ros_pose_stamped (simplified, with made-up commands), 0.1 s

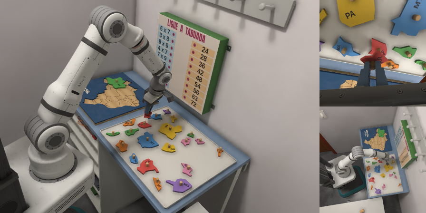R 554 -66 851, -2 23 -97, -100 -4 1, 10. Camera -298 -617 1580, 71 41 -57, 56 -82 10
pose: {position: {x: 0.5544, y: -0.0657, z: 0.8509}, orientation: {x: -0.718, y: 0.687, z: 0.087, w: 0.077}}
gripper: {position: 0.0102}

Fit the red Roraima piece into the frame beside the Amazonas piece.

pose: {position: {x: 0.5946, y: -0.0121, z: 0.8506}, orientation: {x: -0.690, y: 0.714, z: 0.085, w: 0.085}}
gripper: {position: 0.0002}
